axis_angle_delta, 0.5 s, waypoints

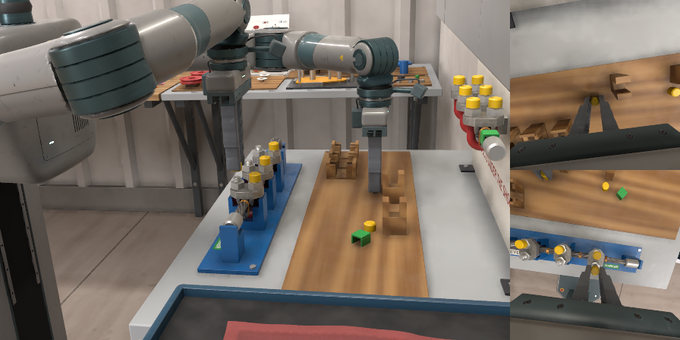R 507 -70 127, 0 0 -100, 6 -100 0, 20. L 736 133 17, 0 -1 -100, 6 -100 1, 20. Camera 818 -1006 447, -27 91 -33, 96 26 -6

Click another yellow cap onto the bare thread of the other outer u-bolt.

right position: 0.0 0.0 0.0; rotation: -0.39 0.89 -0.24 0.1; gripper: 0.0
left position: -1.8 -0.1 4.4; rotation: 0.96 -0.03 -0.27 0.5; gripper: 0.0
